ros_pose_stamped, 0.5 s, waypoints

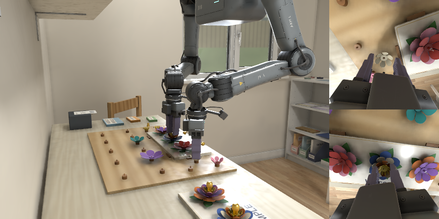R 244 -2 65, 4 1 -100, 30 -95 0, 29. L 244 214 46, 0 0 -100, -49 -87 0, 50. Base. Camera 657 1014 381, -34 -92 -20, -94 35 -1
right_pose: {position: {x: 0.2439, y: -0.0016, z: 0.0648}, orientation: {x: -0.988, y: -0.152, z: -0.018, w: 0.003}}
right_gripper: {position: 0.0290}
left_pose: {position: {x: 0.2442, y: 0.2140, z: 0.0462}, orientation: {x: 0.967, y: -0.256, z: -0.001, w: 0.001}}
left_gripper: {position: 0.0501}
base: {forward: 0.0000, left: 0.0000, turn_left: 0.000}

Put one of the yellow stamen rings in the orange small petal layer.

right_pose: {position: {x: 0.2443, y: -0.0012, z: 0.0639}, orientation: {x: -0.988, y: -0.152, z: 0.001, w: 0.001}}
right_gripper: {position: 0.0287}
left_pose: {position: {x: 0.2442, y: 0.2140, z: 0.0422}, orientation: {x: 0.967, y: -0.256, z: -0.001, w: 0.001}}
base: {forward: 0.0000, left: 0.0001, turn_left: 0.000}
